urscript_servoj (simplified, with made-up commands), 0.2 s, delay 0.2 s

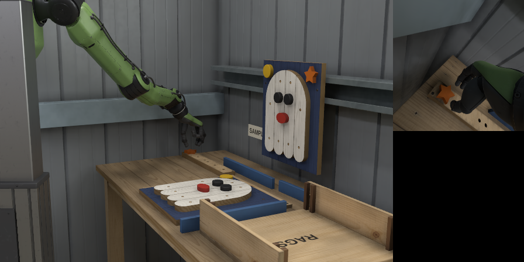R joints 26 31 48 -53 49, 535 -539 66, -3 -1 -100, 52 -85 -1, 38, tips 15 22 123, 23 75 125, 6 76 125, -10 40 65. Torso joints 900. Base. Camera -1381 -568 486, 98 0 -19, 0 -100 0
servoj([0.4453, 0.5462, 0.8373, -0.9179, 0.8638])
rq_move(155)
set_thumb([0.015, 0.022, 0.123])
set_index([0.023, 0.075, 0.125])
set_middle([0.006, 0.076, 0.125])
set_ring([-0.010, 0.040, 0.065])
set_torso([0.900])
set_base([0.000, 0.000, 0.0000])

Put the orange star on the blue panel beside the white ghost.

servoj([0.5063, 0.5271, 0.7452, -0.8427, 0.8224])
rq_move(131)
set_thumb([0.015, 0.016, 0.124])
set_index([0.023, 0.078, 0.125])
set_middle([0.006, 0.078, 0.126])
set_ring([-0.010, 0.040, 0.066])
